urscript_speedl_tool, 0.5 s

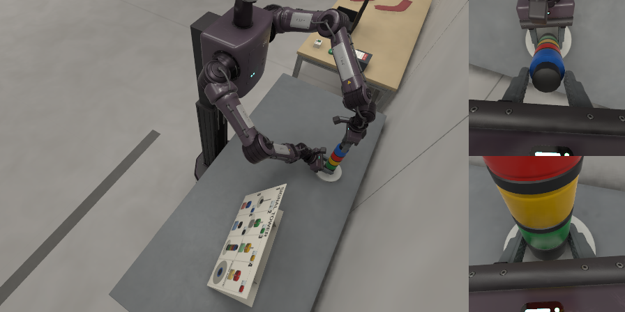R 515 1101 634, 86 50 -12, -14 0 -99, 55. L 512 905 635, 1 100 -2, 28 2 96, 50. Base. Camera 1937, 2 85 53, 100 -3 0

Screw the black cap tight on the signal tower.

speedl(in_tool([0.000, 0.000, 0.000, 0.00, 0.00, 0.00]), a=5) # right
rq_move(150) # right
speedl(in_tool([0.000, 0.001, 0.000, -0.02, 0.00, -0.78]), a=5) # left
rq_move(139) # left
set_base([0.000, 0.000, 0.000])
